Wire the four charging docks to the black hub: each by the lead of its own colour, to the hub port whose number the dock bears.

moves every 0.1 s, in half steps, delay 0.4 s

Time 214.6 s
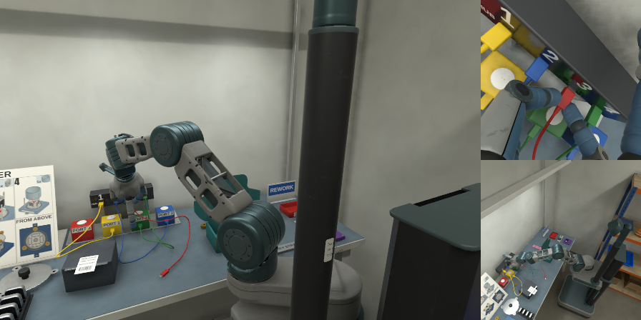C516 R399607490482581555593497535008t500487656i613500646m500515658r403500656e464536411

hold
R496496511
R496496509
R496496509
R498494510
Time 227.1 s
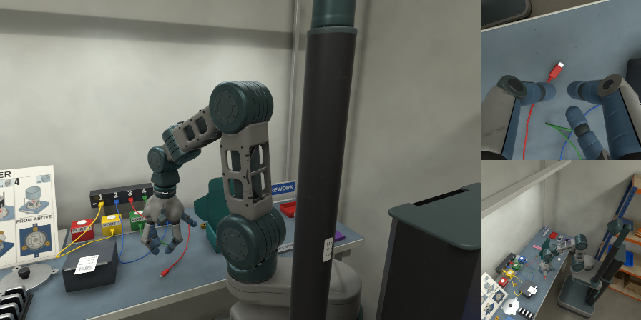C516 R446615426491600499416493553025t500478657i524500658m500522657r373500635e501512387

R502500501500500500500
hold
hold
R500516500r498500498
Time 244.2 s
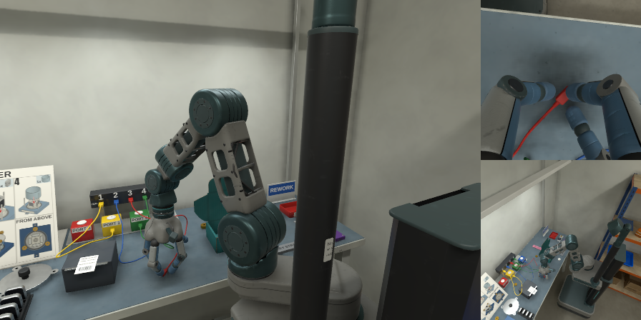C516 R446631426497600491404500527025t500478658i521500656m500522658r369500631e489516400

Rm500500499
hold
hold
Rt500503500m500498500
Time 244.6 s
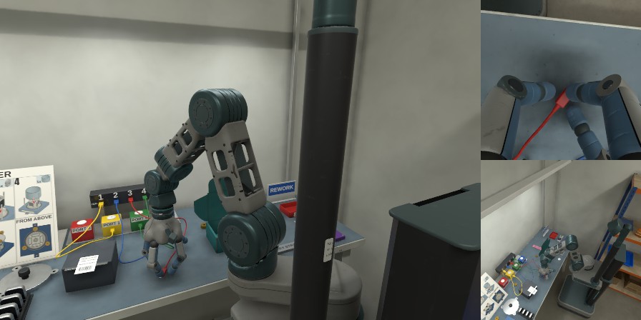C516 R446631425498600491404500527025t500478658i521500656m500522658r369500631e489516400

hold
Rm500498500
Rt500503500m500498500
Rt500503500m500498500
Rm500498500
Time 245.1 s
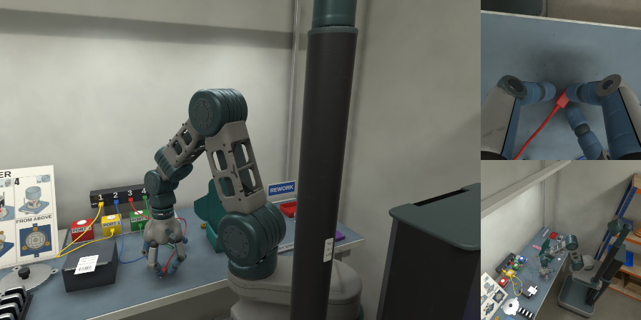C516 R446631425498600492404500527023t500479658i521500656m500521657r369500631e489516400

Rt500503500m500498500
Rt500503500m500498500
Rt500503500m500498500
Rt500503500m500498500
Rt500503500m500498500
Rt500503500m500498500
Rt500503500i502500501m500498500
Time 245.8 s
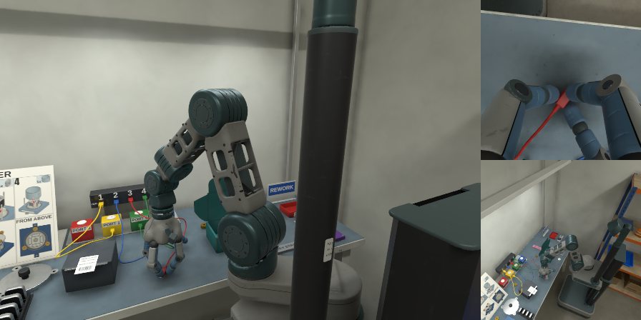C516 R446631425498600492404500527014t500485658i521500656m500517657r369500631e489516400

R498492499t500504499
R498480499t500506498
R501472498t500506497m500498500
R501472498
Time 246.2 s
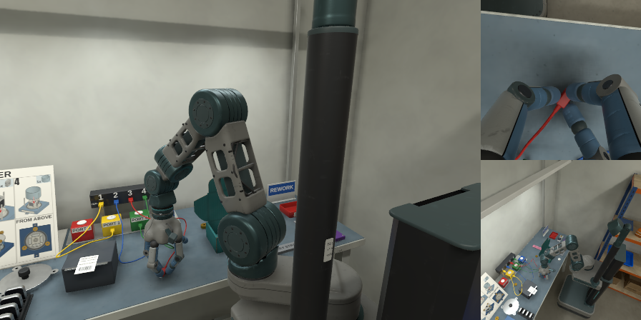C516 R446631425498600492404500527011t500486658i522500656m500516657r369500631e489516400

R500482500t500502498m500498500
Rt500500499m500498500
hold
hold
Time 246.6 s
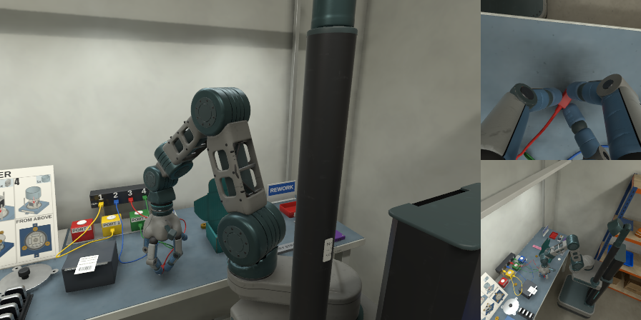C516 R446626425498600492404500527010t500489658i523500657m500518659r369500631e492515397

Rt500499501m500496499
hold
R500488500t500513493i578500497m500474486r507500507
R499466502t500527480i593500488m500458468
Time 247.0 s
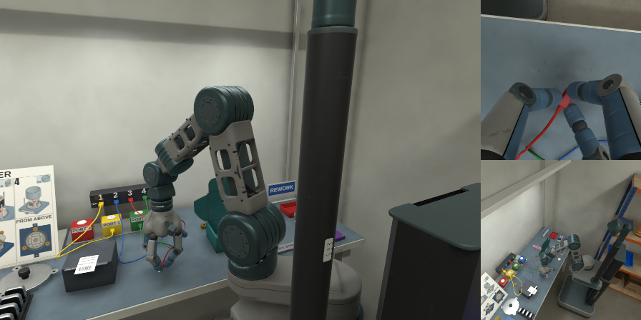C516 R446625425498600492404500527011t500489657i523500657m500519660r369500631e492514397

R495450502501506503500t500536469i576500488m500449450e518494475
R492450503503518503500t500535471i530500489m500450451r506500506
R488452504506532507500t500533474i501500499r507500506
R483450506508548512500t500531475i493500504m500449450
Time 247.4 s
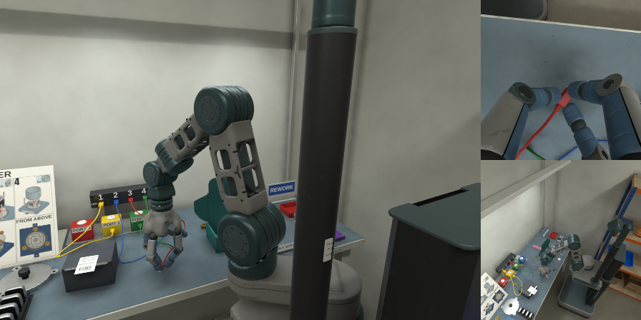C516 R446624425498600492404500527009t500488658i533500661m500515659r370500632e493514397

R479446509509558516500r507500505
R476444508508562518500i494500503r507500505
R472446511505562519500r507500505
R467450513502562522500r507500505
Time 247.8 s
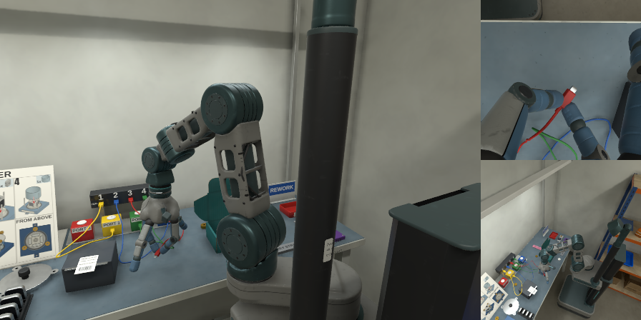C516 R443612426492600496410495544005t500491655i605500652m500515659r380500641e499512389

R460456514502562522500r507500505
R453462516500560522500r507500505
R441466520498560521500r507500504
R432474525495562519500r508500504
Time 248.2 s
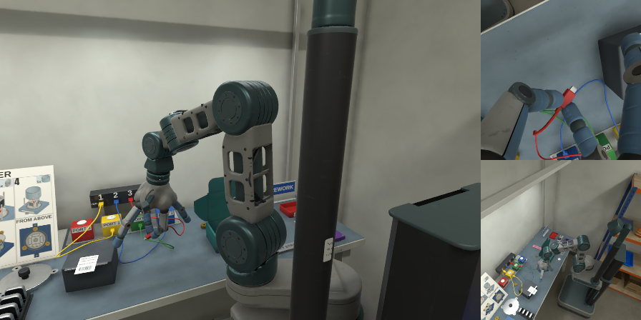C516 R437600428479598507441482578005t500491655i599500655m500515659r387500647e504512381

R425480527495562519500
R420486529494562521500r506500503
R418488528495560524500
R417488530494560526500
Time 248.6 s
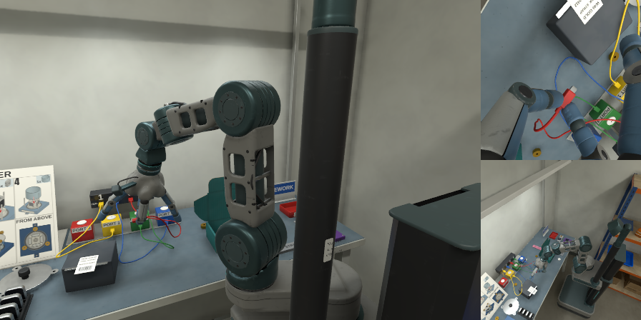C516 R426592432470594518485476596005t500491655i598500656m500515659r395500652e500512380

R418488528492558527500
R418490528491558529500
R420494529493558529500
R423500526495554528500
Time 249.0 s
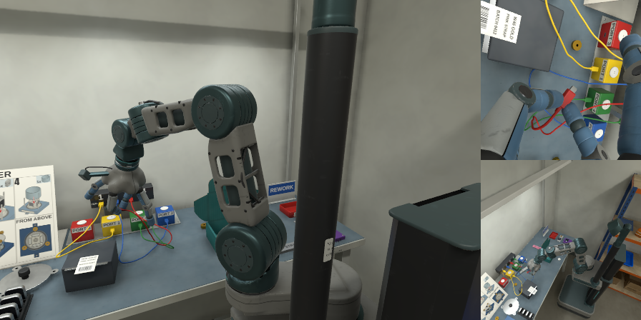C516 R411590438467591527526482595005t500491655i598500656m500515659r401500655e492514383

R420512529500550522500
R412528532509544510500
R420538529514534503500t500531476m500448449
R442536516513524501500
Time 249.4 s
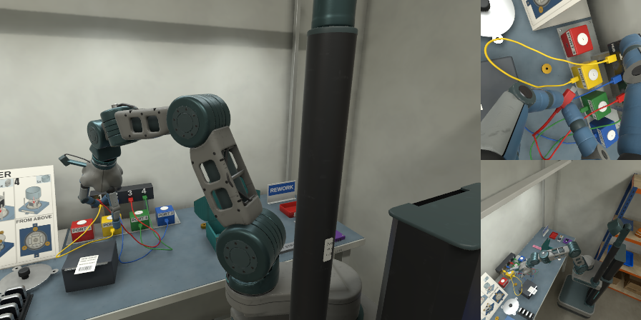C516 R393587445464586536567497574005t500491655i598500656m500515659r402500656e479519387

R470522510509516499500
hold
hold
hold
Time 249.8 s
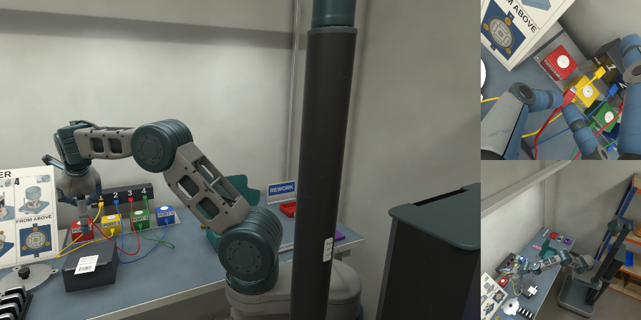C516 R375593452471581552588502547005t500491655i598500656m500515659r403500656e455538389

R500498500502500501500
hold
hold
R502500501
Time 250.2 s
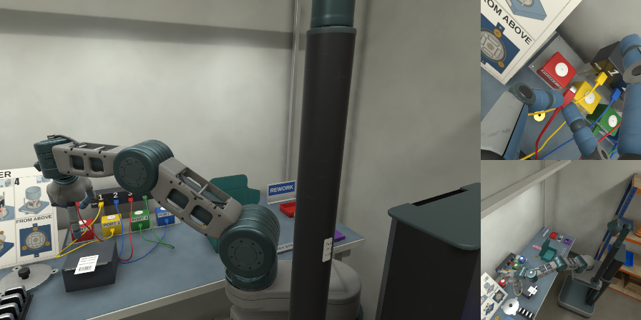C516 R372595452474579555590500543005t500491655i598500656m500515659r403500656e452542389

Rt500530479i495500502r502500500
Rr516500505
Rr524500508
Rm500449449r524500507
Rr524500505
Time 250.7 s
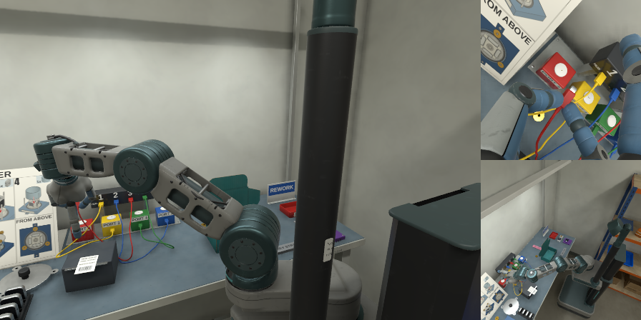C516 R372595453474579556590500543005t500491655i598500656m500515659r403500656e452542389

Rr524500503
Rr524500501
Rr524500500
Rr524500498
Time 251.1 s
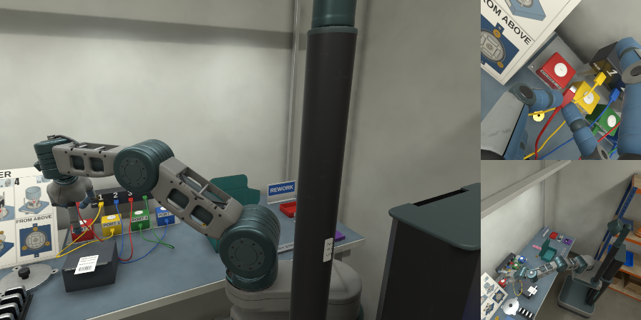C516 R372595453474579556590500543005t500490656i594500657m500515659r425500663e452542389

hold
hold
hold
hold
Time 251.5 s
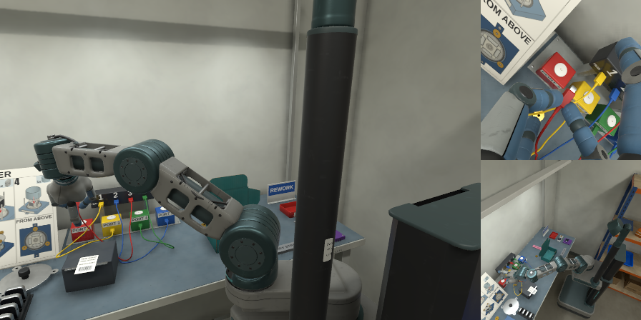C516 R372595453474579556590500543005t500490656i594500657m500515659r449500665e452542389

R497518501
R496538505498500499500
R493554506
R495558509498502499500
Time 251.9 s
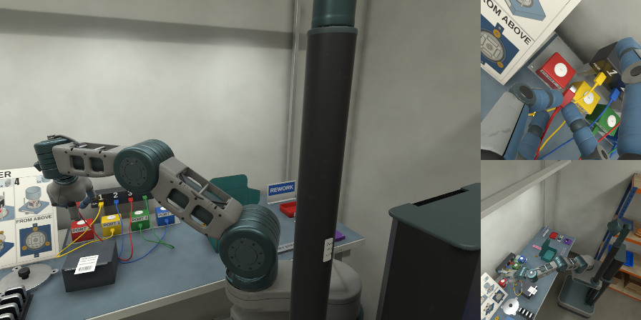C516 R372595453474579556590500543005t500490656i594500657m500515659r465500663e452542389

R493560506498502499500
R493560508498502499500
R493560508498502499500
R493558506
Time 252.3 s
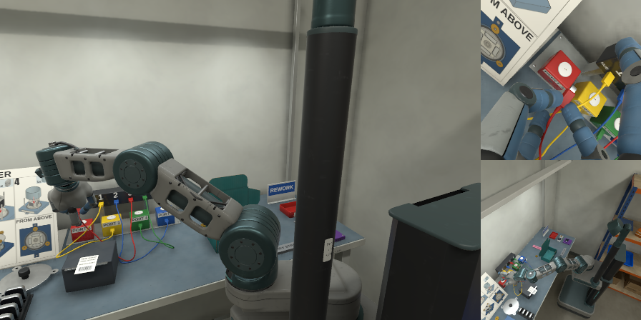C516 R371604454474579555590500543005t500490656i593500657m500515659r465500663e450545390

R496552505498500499500
R499544504
R499536502
R500530500
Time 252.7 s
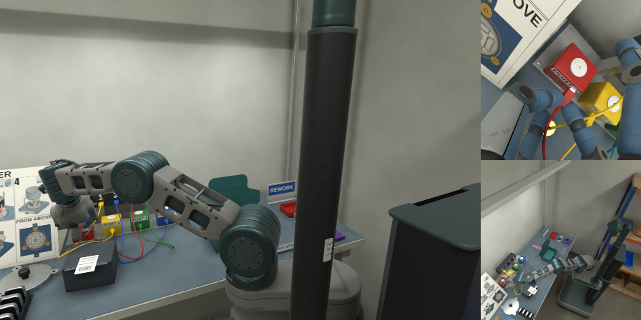C516 R370617455476580554591499541005t500490656i593500657m500515659r466500663e448552393

R500518500
Rr505500496
R499508502r502500497
hold
